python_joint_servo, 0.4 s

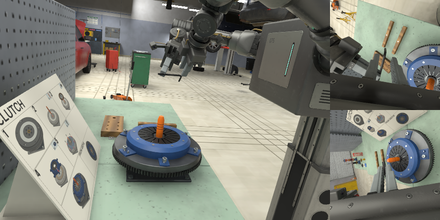R joints 99 44 -96 122 -33 0 -12, 506 -62 299, 23 78 -58, 16 -62 -77, 6. L joints 111 20 -93 124 -48 -4 -146, 435 -49 318, 16 -62 -77, -20 74 -64, 26. Torso joints 798. Base. Camera 531 767 406, -5 -96 -29, -99 2 12
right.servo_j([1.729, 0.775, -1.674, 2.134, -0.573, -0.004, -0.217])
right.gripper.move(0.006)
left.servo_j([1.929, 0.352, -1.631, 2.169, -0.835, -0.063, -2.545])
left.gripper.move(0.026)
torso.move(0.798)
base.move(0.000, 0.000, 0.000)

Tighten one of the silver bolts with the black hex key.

right.servo_j([1.727, 0.768, -1.674, 2.129, -0.573, -0.005, -0.216])
right.gripper.move(0.000)
left.servo_j([1.927, 0.357, -1.632, 2.169, -0.834, -0.063, -2.550])
base.move(0.000, 0.000, -0.041)
